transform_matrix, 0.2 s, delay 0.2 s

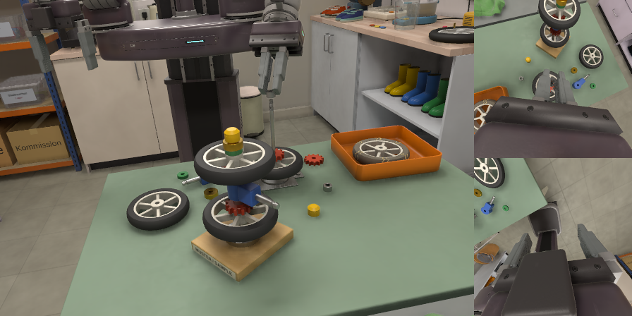R 349 -156 261, 0 0 -100, 0 -100 0, 94. L 394 266 206, 63 -15 -76, -23 -97 -1, 16. Camera 1057 308 394, -88 -16 -45, -13 99 -9
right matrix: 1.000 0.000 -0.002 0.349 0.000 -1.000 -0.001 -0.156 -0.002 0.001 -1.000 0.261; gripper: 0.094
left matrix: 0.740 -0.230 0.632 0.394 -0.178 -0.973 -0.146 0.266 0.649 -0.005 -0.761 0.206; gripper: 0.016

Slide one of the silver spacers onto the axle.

left matrix: 0.741 -0.222 0.633 0.393 -0.172 -0.975 -0.140 0.267 0.649 -0.005 -0.761 0.197; gripper: 0.010
